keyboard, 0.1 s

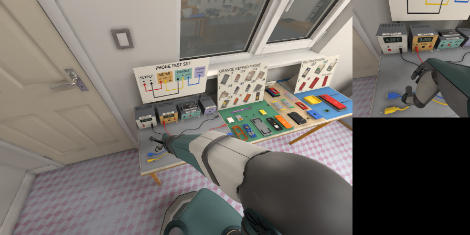R -103 627 283, -57 81 -12, 26 32 91, 13, tips 17 27 106, 18 66 108, 7 44 74. Base. Head 46 52. Camera 696, 0 79 61, 100 0 0

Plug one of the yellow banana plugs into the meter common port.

> a4 f3 s13 i3 q5 l1
